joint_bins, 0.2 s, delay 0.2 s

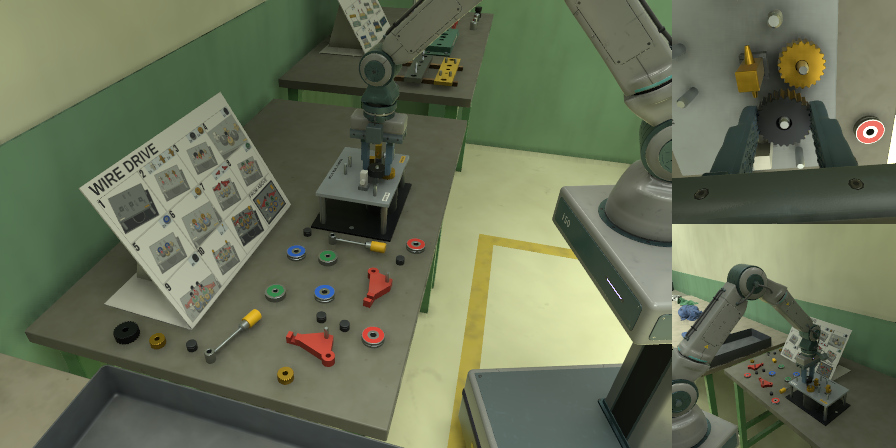R joints 27 36 2 100 -1 44 -94, 533 -225 128, 0 0 -100, -94 34 0, 38. Torso joints 540. Base. Camera 654 746 677, -3 -81 -58, -100 4 -1

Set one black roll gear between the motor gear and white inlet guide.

128 129 128 128 128 126 128 65 128 128 128 128
